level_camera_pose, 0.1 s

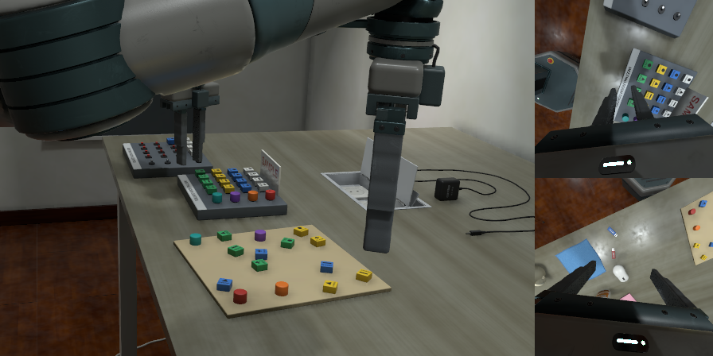R 133 251 672, 0 100 0, 21 0 98, 128. L -152 436 1470, 0 100 1, 71 -1 70, 34. Base. Camera 534, 2 31 95, 100 -5 0
R533563418500600500521500598128 L462609618500600501571499570034 B500500500

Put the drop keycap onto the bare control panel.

L467609597500600500563500577034
